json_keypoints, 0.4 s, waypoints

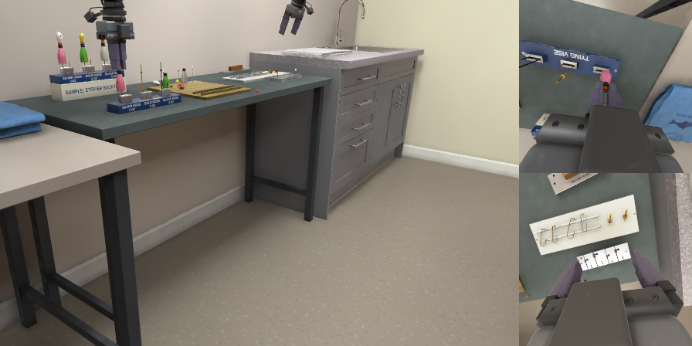R 256 -451 1043, 34 0 -94, 0 -100 0, 94. L 173 569 956, -1 -1 -100, -6 100 -1, 11. Base. Camera -908 1319 1099, 56 -75 -35, -80 -60 3
{"right": {"points": [215.3, -450.6, 1155.3, 256.6, -393.6, 1042.7, 256.2, -507.6, 1042.5]}, "left": {"points": [173.6, 570.1, 1076.3, 171.7, 584.7, 956.2, 173.5, 553.8, 956.4]}, "base": [0.0, 0.0, 0.000]}

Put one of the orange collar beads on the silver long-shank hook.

{"right": {"points": [215.0, -450.4, 1155.3, 256.3, -393.4, 1042.6, 256.0, -507.4, 1042.4]}, "left": {"points": [173.6, 570.0, 1075.3, 171.2, 594.2, 955.1, 174.0, 544.4, 955.4]}}
